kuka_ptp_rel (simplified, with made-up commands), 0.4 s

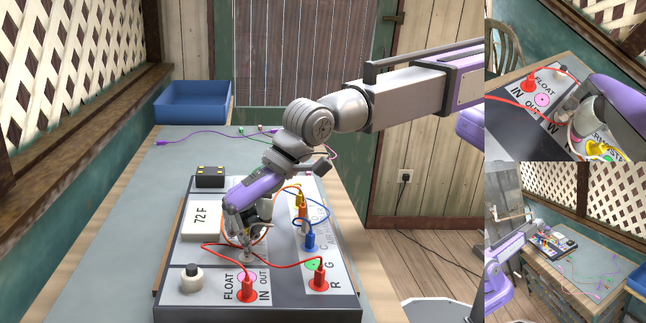R joints -27 85 159 -1 -46 17, 716 365 74, -3 16 -99, 97 24 1, 0, tips -3 47 116, 19 49 119, 7 34 72, -8 28 64, -17 31 56. Torso joints 686. Base. Camera 738 907 467, -2 -92 -40, -100 2 0

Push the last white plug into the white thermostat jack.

PTP_REL {A1 0.12, A2 0.57, A3 1.7, A4 0.32, A5 -0.53, A6 -0.62}
SET_thumb({thumb_x -6.8, thumb_y -28.1, thumb_z 18.6})
SET_index({index_x -6.0, index_y 27.1, index_z 20.3})
SET_middle({middle_x -0.8, middle_y 1.0, middle_z 7.1})
SET_ring({ring_x -0.8, ring_y 0.5, ring_z 5.0})
SET_little({little_x -0.5, little_y -0.1, little_z 3.9})
